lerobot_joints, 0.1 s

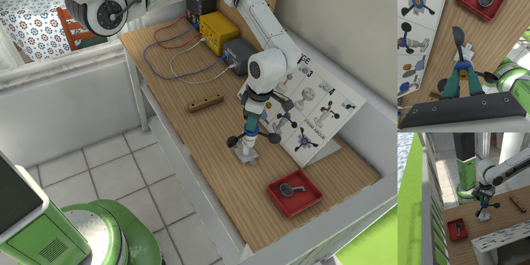R joints 4 90 111 105 -85 -70 143, 566 -344 166, 0 0 -100, -95 -30 0, 23. Torso joints 518. Base. Camera 8 -614 842, 47 42 -77, 67 -74 0
{"j1.pos": 4.4, "j2.pos": 90.0, "j3.pos": 110.6, "j4.pos": 104.6, "j5.pos": -84.7, "j6.pos": -70.2, "j7.pos": 142.6, "grip.pos": 25, "t1.pos": 518.0, "forward.pos": 0.0, "left.pos": 0.0, "turn_left.pos": 0.0}

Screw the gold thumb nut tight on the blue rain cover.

{"j1.pos": 4.6, "j2.pos": 90.4, "j3.pos": 110.9, "j4.pos": 104.6, "j5.pos": -85.0, "j6.pos": -69.8, "j7.pos": 162.0, "grip.pos": 0, "t1.pos": 517.4, "forward.pos": 0.1, "left.pos": -0.2, "turn_left.pos": 0.0}
